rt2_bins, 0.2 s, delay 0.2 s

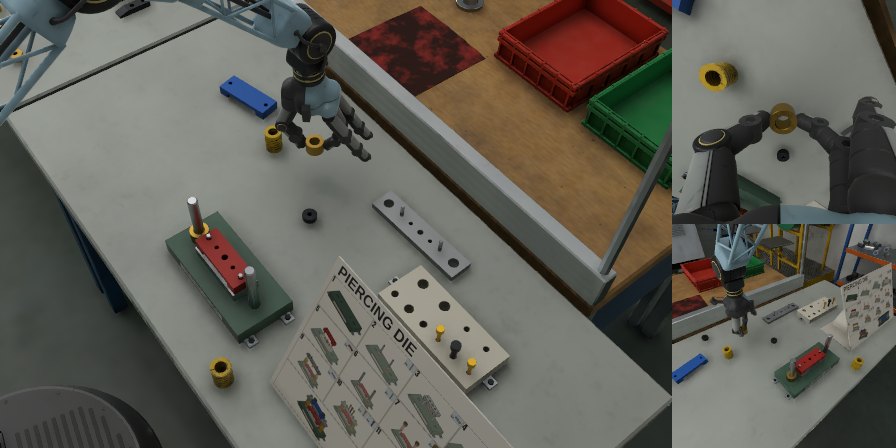R 824 177 937, 4 -2 -100, 84 -55 4, 30, tips 0 -29 175, 30 103 173, 0 25 178, -30 106 172. Base. Camera 389 -820 2118, 26 54 -80, 90 -43 0

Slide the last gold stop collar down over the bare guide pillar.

0 105 103 142 130 128 144 229 128 128 128 128 128 128 128 128 128 128 128 128 128 128 128
